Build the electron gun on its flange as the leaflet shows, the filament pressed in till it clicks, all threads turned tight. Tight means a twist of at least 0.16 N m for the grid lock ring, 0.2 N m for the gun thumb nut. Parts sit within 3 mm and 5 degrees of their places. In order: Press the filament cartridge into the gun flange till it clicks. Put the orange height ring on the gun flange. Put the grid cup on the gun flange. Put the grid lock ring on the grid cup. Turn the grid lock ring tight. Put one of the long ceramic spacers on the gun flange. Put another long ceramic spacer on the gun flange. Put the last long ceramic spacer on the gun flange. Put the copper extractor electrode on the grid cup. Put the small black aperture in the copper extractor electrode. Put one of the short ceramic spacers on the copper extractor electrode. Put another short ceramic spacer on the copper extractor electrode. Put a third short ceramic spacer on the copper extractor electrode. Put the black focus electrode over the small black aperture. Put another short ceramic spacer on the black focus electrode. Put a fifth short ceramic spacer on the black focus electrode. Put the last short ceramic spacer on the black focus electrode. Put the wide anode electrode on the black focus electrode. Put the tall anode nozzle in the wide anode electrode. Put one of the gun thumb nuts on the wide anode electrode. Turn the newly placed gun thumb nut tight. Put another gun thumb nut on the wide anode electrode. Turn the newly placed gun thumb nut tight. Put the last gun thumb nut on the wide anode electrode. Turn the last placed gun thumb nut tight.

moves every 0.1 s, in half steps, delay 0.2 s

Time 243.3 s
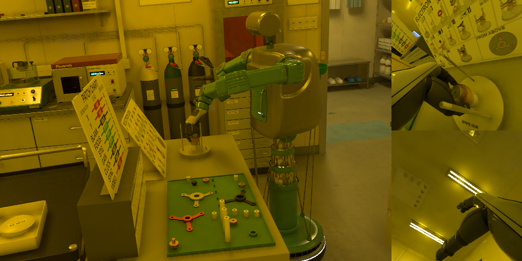C518 R496584791410463477535407509096t515488623i521606624m504606625e538605870 L486650696500600499577500564027t516483624i515426625m506456573e539578652

L500500500501600498500t500481496i502519496m500500497e551482436
L501500498501600498500m500500497
L503500500503596500500m500500497e537478463
L501500498503580500500
L501500498501560498500i503520495m500500497
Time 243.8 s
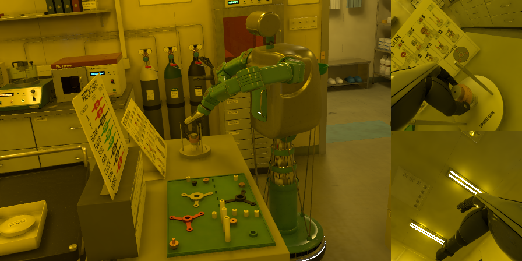C518 R497584791410463477535407509096t515488623i521606624m504606625e538605870 L486650697500600499598499479025t516481624i515426625m506456568e550573638

L501500498500550500500
L500500497500550500500m500500497e504492498
L500500497501550498500
L498500499501548498500
L498500499500548500500m500499498
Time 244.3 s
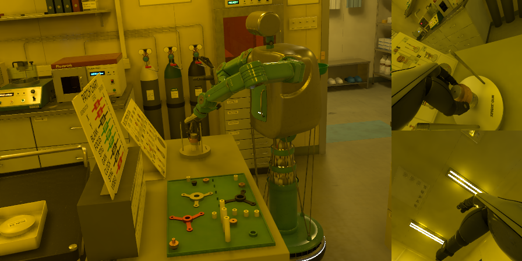C518 R497584791410463477536407509096t515488623i521606624m504606625e539605870 L486650697500600499575500434025t515481624i515426625m506456564e552570637

L498500499500552500500
L500500497500570497500e491570508
L500500497500590497500
L500500497501600498500
L500498500501600498500
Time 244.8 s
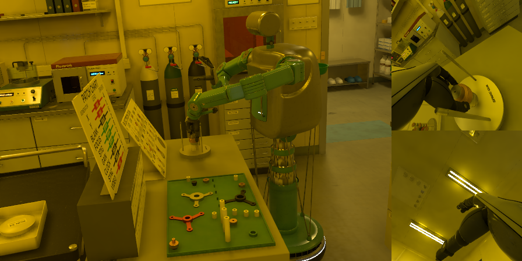C518 R497584791410463477535407509096t515488623i521606624m504606625e538605870 L486650696500600499525499403026t516481624i515426625m506455562e549585639

L500498500500600497500e439512590
L500498500500596497500
L500498500500576497500
L500498500498550499500
L500498500498526499500
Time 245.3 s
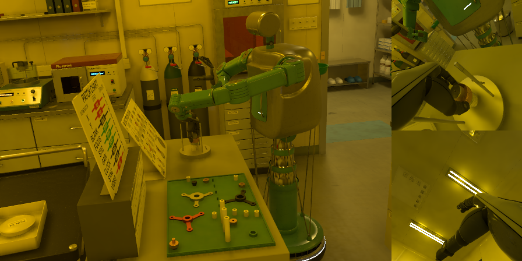C518 R496584791410463477535407509096t515488623i521606624m504606625e538605870 L486650696500600501444500417026t516481624i515426625m506455562e535590660

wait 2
Lt500487498i502515497
Lt500496499i501505499
Lt500501500i500499500
L500500500500498500500t500501500i500499500
L500500500500484500500t500502500i500499500
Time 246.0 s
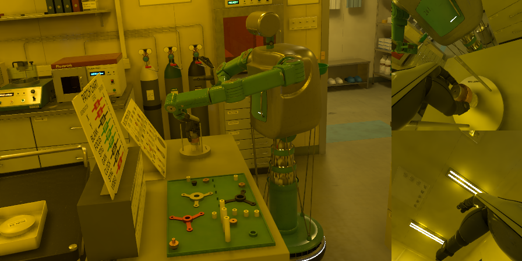C518 R497584791410463477535407509096t515488623i521606624m504606625e538605870 L486650696500600500435500424028t516482624i515424625m506455562e533590665

L500500500500466500500t500502500i500498500
L500500500500438500500t500505500i500495500m500501502e537492427
L501500498500414500500m500501506
L501500498500402500500
L500500500502400501500m500500506e560480417
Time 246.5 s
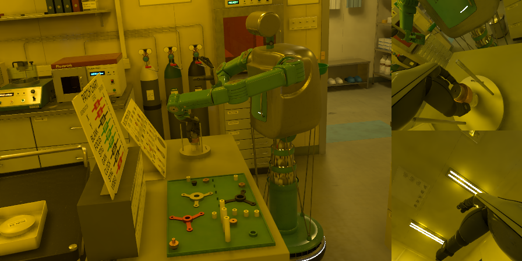C518 R496584791410463477535407509096t515488623i521606624m504606625e538605870 L486650696500600499472499404034t516487624i515419625m506456565e540589651

L500498500502402501500m500500506
L502498501502406501500t499500500m500500505e539448454
L502500501502420501500
L502498501502438501500m500500502
L500500500502448501500e499450504
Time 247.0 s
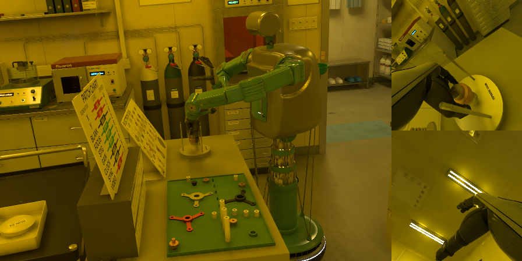C518 R497584791410463477536407509096t515488623i521606624m504606625e538605870 L486650696500600499549499413036t515488624i515418625m506456573e552578636

L500500500500450500500e497460508
L502500501501450498500
L502500501501450498500
L500500500500450500500
L498500499499446502500
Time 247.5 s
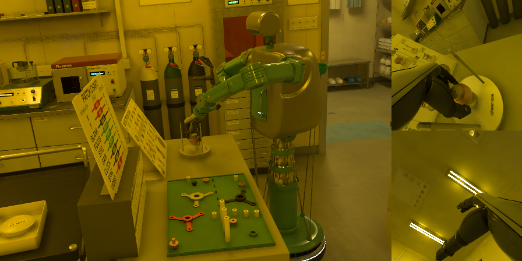C518 R497584791410463477536407509096t515488623i521606624m504606625e538605870 L486650696501600499584499445036t515488624i515418625m506456574e552571637

L498500499499430502500
L497498500502412501500e473522525
L497498500502402501500
L499500502499400502500
L500502500497398500500e447518570
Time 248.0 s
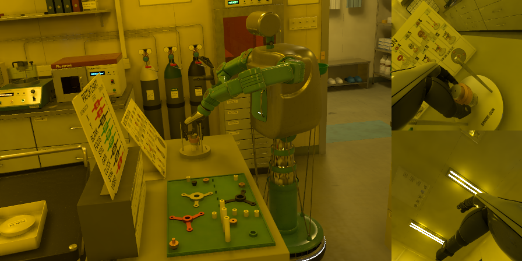C518 R497584791410463477535407509096t515488623i521606624m504606625e538605870 L486650696500600500600499507036t515488624i515418625m506456574e547577641

L502502501498402499500
L502500501498422499500
L502502501498448499500e477510538
L502500501500474500500
hold
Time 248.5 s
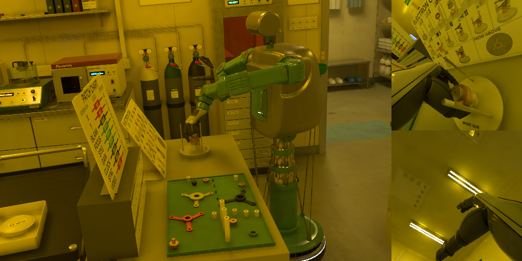C518 R496584791410463477535407509096t515488623i521606624m504606625e538605870 L486650696500600500564500577036t515488624i515418625m506456574e537581656

hold
L500500500498500499500
hold
Lt500498500i500502500
L498502499t500495500i500505500
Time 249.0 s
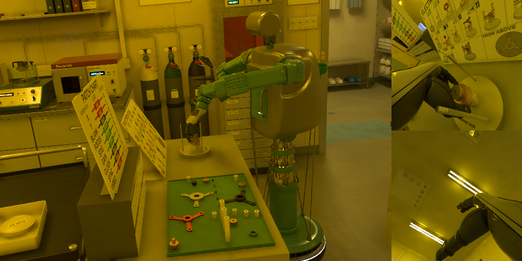C518 R497584791410463477535407509096t515488623i521606624m504606625e538605870 L486650696500600500558500582036t515488624i515418625m506456574e536581657

hold
Lt500496500i500505500
Lt500496500i500505500
Lt500501500i500505500
Lt500498500i500502500
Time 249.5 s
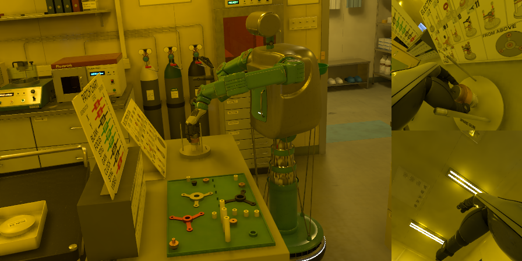C518 R497584791410463477535407509096t515488623i521606624m504606625e538605870 L486650696500600500558500581028t515484624i515425626m506456574e536581657

L500500500500514500500t501491499i501509499m500500498
L500500500500532500500t501483497i501515496m500500497
L500500500500560500500t501481497i502518496m500500497
L500500500501584498500t501480496i502519495m500500497e539478437
L501500498501596498500m500500497
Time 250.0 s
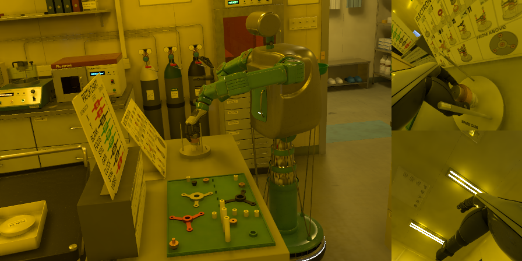C518 R497584791410463477535407509096t515488623i521606624m504606625e538605870 L486650696500600499576500565026t515482624i515426625m506456572e539580652

L501500498502600501500i502519496m500500497e552480434
L501500498502600501500t500481496m500500497
L501500498501598498500
L500500497501582498500m500500497e525474479
L500500497503562500500
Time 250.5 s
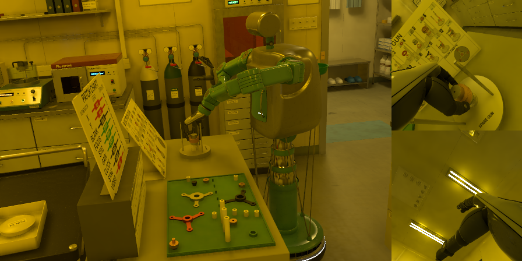C518 R497584791410463477535407509096t515488623i521606624m504606625e538605870 L486650697501600499598499481025t516481624i515426625m506456567e551575637

L501500498501552498500t499482496m500500497
L500500497500550500500
L498500499500550500500
L498500499500548500500i503520495m500499499
L498500499500548500500
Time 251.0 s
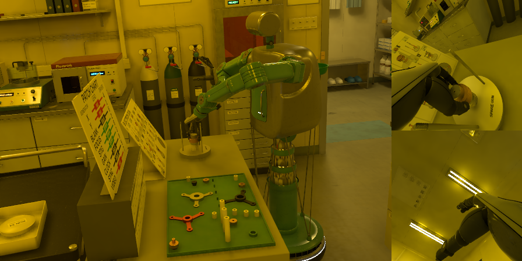C518 R497584791410463477535407509096t515488623i521606624m504606625e538605870 L486650697500600499573500431025t516481624i515426625m506456564e552570637

L498500499501552498500
L498500499500570497500
L500500497500588497500
L500500497501598498500
L498500499501600498500
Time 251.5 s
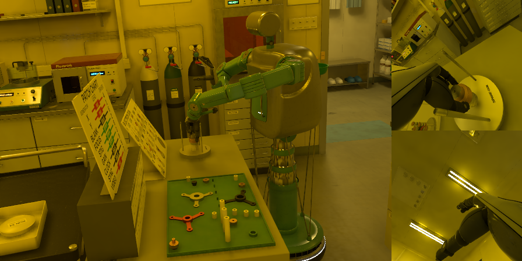C518 R497584791410463477535407509096t515488623i521606624m504606625e538605870 L486650697500600499526499404026t516481624i516426625m506455563e549584639

L498500499501600498500
L498498499501598498500
L498498499498578499500
L500498500498552499500
L500498500498528499500
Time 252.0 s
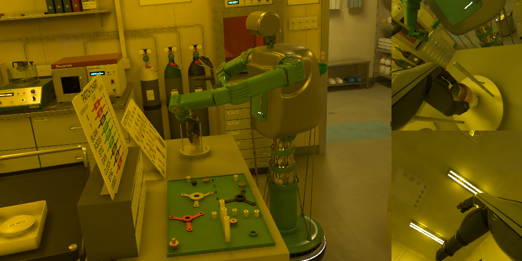C518 R497584791410463477535407509096t515488623i521606624m504606625e538605870 L486651696500600500441500419025t516481624i516425625m506455563e535590660

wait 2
Lt499486498i501516497
L498498499500500500500t500495499i501506499
Lt500501500i500499500
L500500500500496500500i500499500
L500500500500484500500t500502500i500499500e506492479
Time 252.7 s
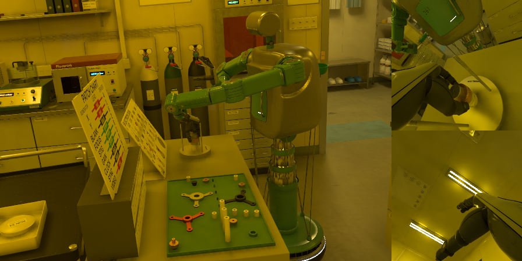C518 R497584791410463477535407509096t515488623i521606624m504606625e538605870 L486650696500600500434500424027t515481624i516424625m506455563e533590665

L500500500500466500500t500502500i500499500
L500500500500438500500t500505500i500496500m500500501
L500500500500414500500t500505500i500495500m500501505
L501500498500402500500m500502507e561486406
L500500500502400501500i499499500m500501507
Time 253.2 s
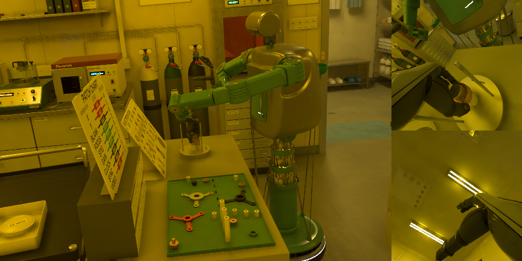C518 R497584791410463477535407509096t515488623i521606624m504606625e538605870 L486651696500600499481499402035t515487624i516418626m506456566e540589651

L502498501502404501500m500500506
L502500501502408501500e539452454
L500498500502422501500
L500498500502438501500m500500501e508442493
L500500500502448501500m500500501
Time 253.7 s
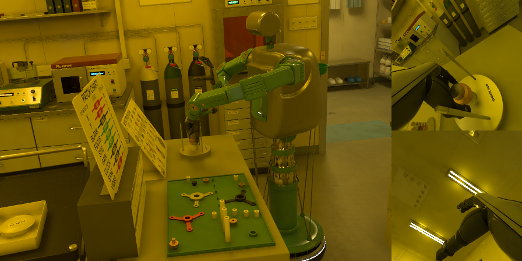C518 R497584791410463477535407509096t515488623i521606624m504606625e538605870 L486651696500600499553499415036t515488624i515418625m506457573e552579636

L502500501503450500500
L502500501501450498500e498474506
L502500501500450500500
L499500502500450500500
L497500500500448500500
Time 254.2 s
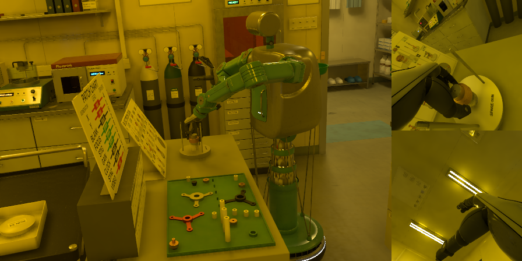C518 R497584791410463477535407509096t515488623i521606624m504606625e538605870 L486651696500600499586499448036t515488624i515418625m506457574e552570637

L498500499500432500500
L500500500500412500500e475524521
L499498502499402502500
L499498502499400502500e452516554
L499500502499400502500
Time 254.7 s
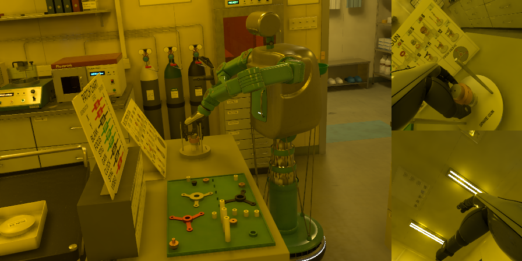C518 R497584791410463477535407509096t515488623i521606624m504606625e538605870 L486650696501600500599499514036t515488624i515418625m506457574e547576641

L500502500498400499500e452518571
L502502501498420499500
L502500501498446499500
L503500500498470499500
hold
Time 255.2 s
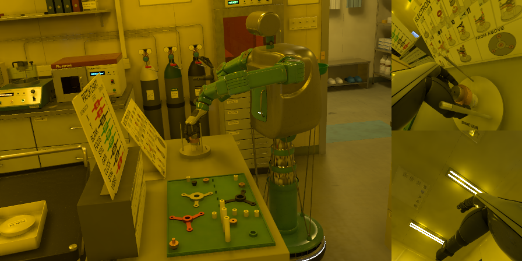C518 R496584791410463477535407509096t515488623i521606624m504606625e538605870 L486650696500600500562500579036t515488624i515418625m506457574e537580656

hold
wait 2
Lt500495500i500504500
Li500505500
Lt500495500i500505500
Lt500496500i500505500
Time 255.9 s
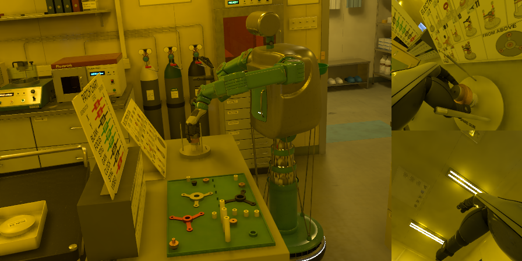C518 R497584791410463477535407509096t515488623i521606624m504606625e538605870 L486650696500600500558500582031t515485624i515421626m506457574e536581657

Lt500501500i500506500
L498502499500502500500t500501500i500501500
L500502500500516500500t500493500i501507499m500500499
L500502500500534500500t501485498i502513497m500500497
L500500500500562500500t501480497i502518496e526482454
L500500500501586498500t501482496m500500497
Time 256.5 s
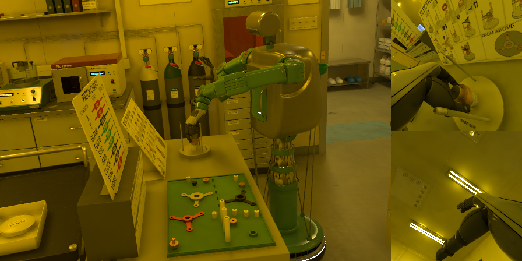C518 R496584791410463477535407509096t515488623i521606624m504606625e538605870 L486651696500600499564500577027t515483624i515425625m506457574e537580654

L500500500501596498500t501480496i502518496m500500497e548478433
L500500500502600501500t501481496m500500497
L500500500502600501500i503519496m500500497e548480446
L501500498501596498500
L501500498501580498500m500500497
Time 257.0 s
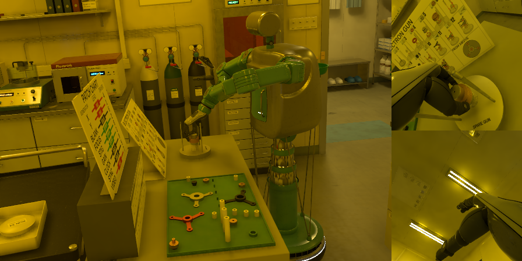C518 R497584791410463477535407509096t515488623i521606624m504606625e538605870 L486651697500600499600500497025t516482624i515426625m506456568e549575639

L500500500503562500500
L500500500501552498500m500500497
L500500500500548500500e499496502
L498500499500550500500
L500500497500550500500m500499499
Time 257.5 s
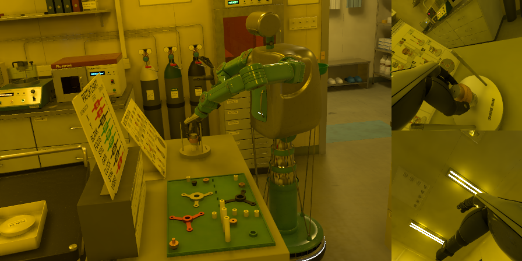C518 R497584791410463477535407509096t515488623i521606624m504606625e538605870 L486651696500600499584499445025t516481624i515426625m506456564e552571637

L498500499500550500500
L500500500500554500500
L500500500500572500500e487566513
L500500497498590499500
L500500497501600498500
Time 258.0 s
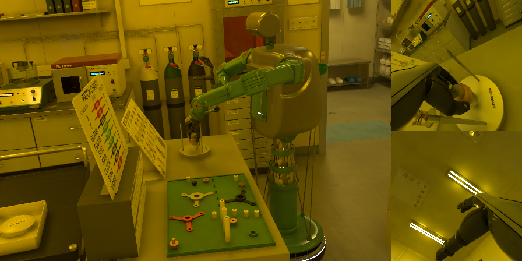C518 R497584791410463477535407509096t515488623i521606624m504606625e538605870 L486651696500600499549500413026t517481624i516426625m506456563e551582637

L500500500500602500500
L500500500500602500500
L501500498498596499500e438502601
L501498498498574499500
L500498500497550500500
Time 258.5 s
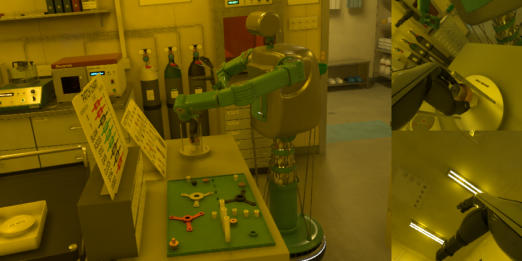C518 R497584791410463477535407509096t515488623i521606624m504606625e538605870 L486651697500600501462501408026t517481624i516426625m506456563e537590656

L501500498497526500500
hold
hold
Lt499487498i501515497
Lt500495499i501505499
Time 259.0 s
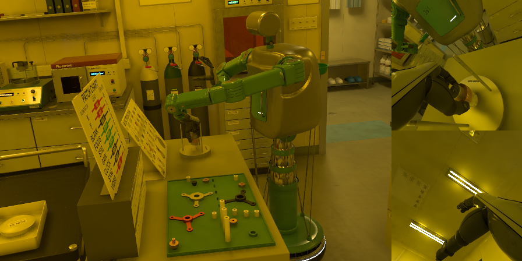C518 R497584791410463477535407509096t515488623i521606624m504606625e538605870 L486651697500600500435500424025t516481624i515426625m506456563e534590664

Lt500501500i500499500
L498500499500498500500
L498498499500486500500t500502500i500499500
L500500500500466500500t500502500i500499500
L500500500500438500500t500506500i500495500m500500502
L500500500500414500500t500505500i500495500m500501506e550492407
L500500500500402500500m500502507
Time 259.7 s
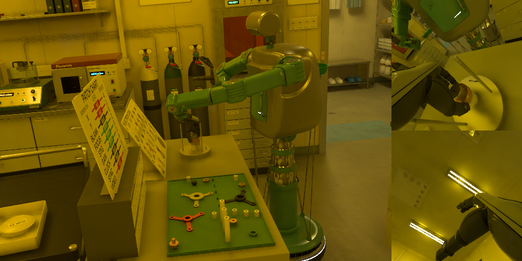C518 R497584791410463477535407509096t515488623i521606624m504606625e538605870 L486651696500600499449500414030t516484624i515422626m506455563e537590656

L500500500502400501500i500499500m500501507
L500498500502402501500m500500505e556470432
L500498500502404501500e540446453
L502498501502420501500m500499502
L502500501502440501500
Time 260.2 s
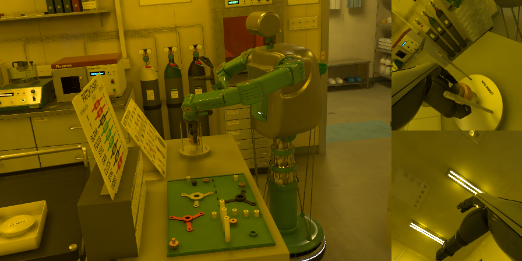C518 R497584791410463477536407509096t515488623i521606624m504606625e538605870 L486651696501600499535498406036t516488624i515418626m506457573e551582637

L500500500502448501500t499500500e500448503
L500500500500450500500
L502498501500450500500
L502500501500450500500
L499500502502450501500
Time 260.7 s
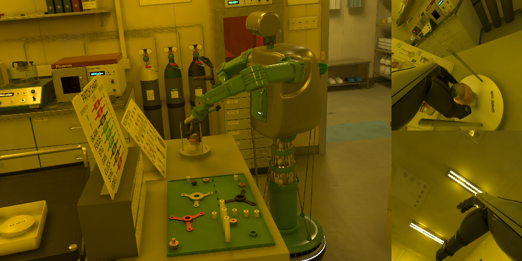C518 R497584791410463477536407509096t515488623i521606624m504606625e538605870 L486651696500600499578499438037t515489624i515418626m506456574e552570637

L497500500500446500500
L498498499500430500500
L499498502500412500500e474524523
L499500502499402502500
L499500502499400502500e450516560
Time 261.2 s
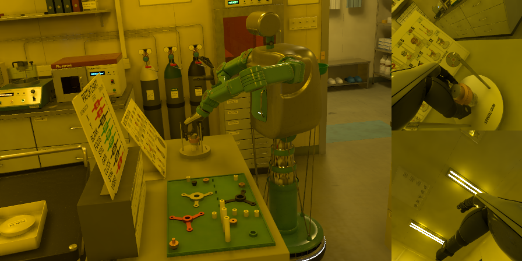C518 R497584791410463477535407509096t515488623i521606624m504606625e538605870 L486651696501600500599499489037t515489624i515418626m506456574e549575639

L500500500499400502500
L500500500500402500500e453516570
L502504501498422499500e462506562
L502502501498448499500
L503500500498472499500
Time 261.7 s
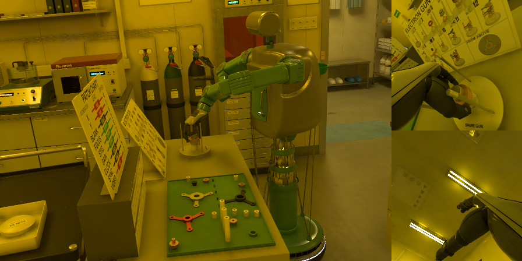C518 R497584791410463477535407509096t515488623i521606624m504606625e538605870 L486651696499600501571500570037t515489624i515418626m506456574e537579654

hold
L500500500
hold
Lt500498500i500502500
Lt500495500i500505500
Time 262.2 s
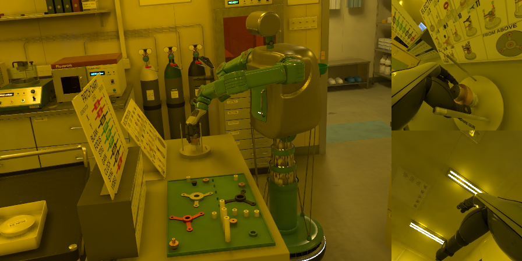C518 R497584791410463477535407509096t515488623i521606624m504606625e538605870 L486651696500600500558500582037t515488624i515418626m506456574e536580657

L499500502
Lt500496500i500505500
Lt500496500i500505500
Li500505500
L500500500500502500500t500499500i500503500
L500500500500514500500t501492499i501509498m500500498
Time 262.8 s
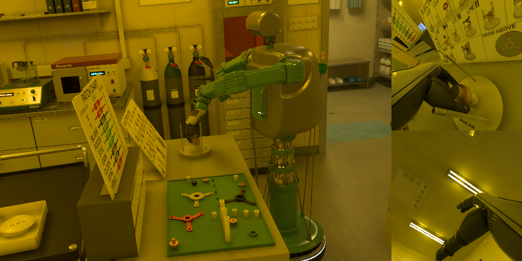C518 R497584791410463477535407509096t515488623i521606624m504606625e538605870 L486651697500600500558500582028t515484624i515424626m506456574e536580658

L501500498500532500500t502484497i502516496m500500497
L500500500500560500500t501482497i502518496m500500497e525482456
L500500500503584500500t500481496i502519496m500500497
L500500500503596500500m500500497e546480435
L500500500500600500500m500500497
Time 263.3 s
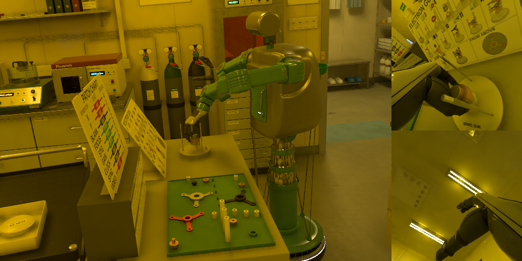C518 R497584791410463477535407509096t515488623i521606624m504606625e538605870 L486651697501600500590499543026t516482624i515426625m506456570e541577649

L500500500500600500500m500500497e546480447
L501500498500598500500
L501500498503582500500m500500497
L500500497503562500500
L500500497501552498500m500500497
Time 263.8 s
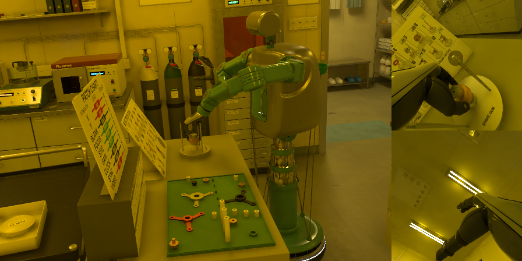C518 R497584791410463477535407509096t515488623i521606624m504606625e539605870 L486651697500600499594500467026t516482624i515426625m507456566e551572637

L498500499500550500500e498492503
L498500499500548500500
L498500499500548500500
L498500499501550498500
L498500499501552498500
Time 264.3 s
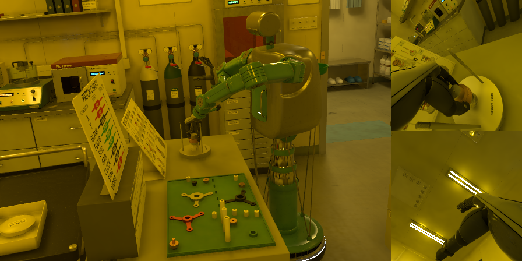C518 R497584791410463477535407509096t515488623i521606624m504606625e538605870 L486651697500600499570500428026t516482624i515426625m507456563e552572637

L498500499501568498500e490570510
L498500499498588499500t498482497m500499499
L498500499501598498500
L498500499501600498500
L498500499501600498500
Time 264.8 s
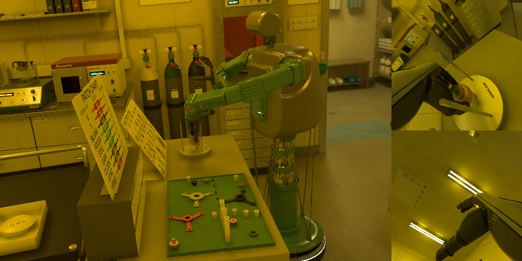C518 R497584791410463477535407509096t515488623i521606624m504606625e539605870 L486651697500600499508499400026t517481624i515426625m507455563e547587642

L497500500500598500500e438506601
L499500502498578499500
L499500502498552499500
L499500502500528497500
Lt497483496
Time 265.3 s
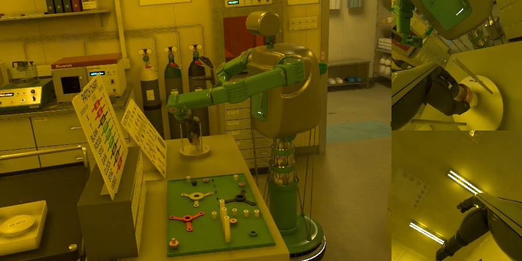C518 R497584791410463477535407509096t515488623i521606624m504606625e538605870 L486651696500600500436500423026t516481624i515425625m507455562e534590663

hold
hold
L500500500500500500500
hold
hold
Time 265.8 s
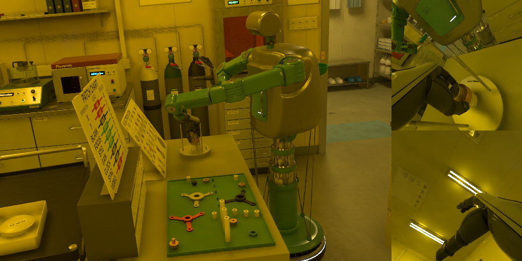C518 R497584791410463477535407509096t515488623i521606624m504606625e538605870 L486651696500600500434500425026t515481624i515425625m507455562e534590665

hold
L497500500t499489498i502513498
Lt500497500i501503500
Lt500501500i500499500
L499500502498496499500t500502500
L499500502498484499500t500502500i500499500
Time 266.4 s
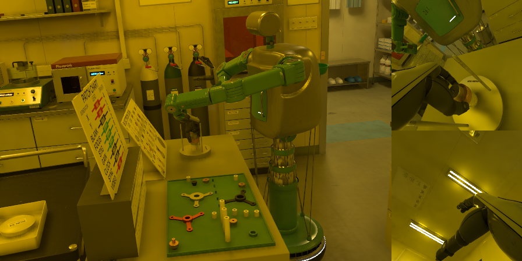C518 R497584791410463477535407509096t515488623i521606624m504606625e538605870 L486651696500600500434500425027t515481624i516424626m507455562e533590665

L500500500500466500500t500503500i500499500
L500500500500438500500t500506500i500495500m500501503
L500500500500414500500t500505500m500502507e554494405
L501500498500402500500m500501509
L503498500503400500500i500499500
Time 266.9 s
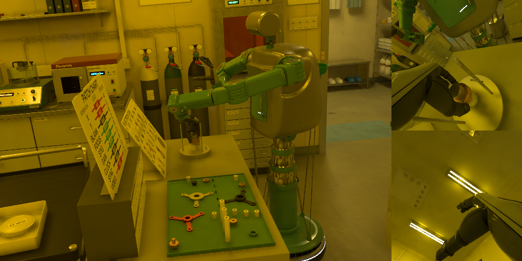C518 R496584791410463477535407509096t515488623i521606624m504606625e538605870 L486651696500600499463499407034t515486624i515419626m507456564e540589651

L502498501503400500500m500500505e553470432
L500498503502404501500i500501500m500500503
L502500501502420501500e524442473
L502500501502440501500
L500500500502448501500
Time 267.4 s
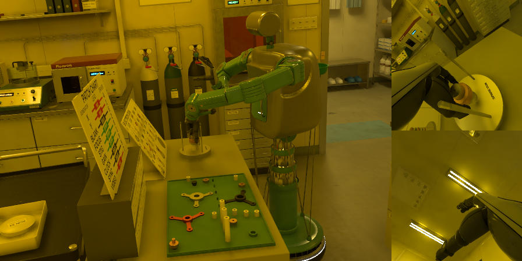C518 R497584791410463477536407509096t515488623i521606624m504606625e538605870 L486651696500600499549499413036t515488624i515418626m507457574e552580636

L502500501501450498500
L502498501501450498500
L500500500500450500500
L500500500500450500500
L498500499500446500500
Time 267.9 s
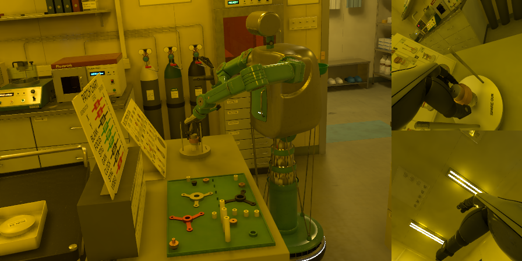C518 R497584791410463477535407509096t515488623i521606624m504606625e538605870 L486651696501600500584499445036t515488624i515418626m507457574e552572636

L497500500500430500500
L499500502499412502500e472522526
L499498502499402502500
L499498502499400502500e452516554
L500500500500400500500
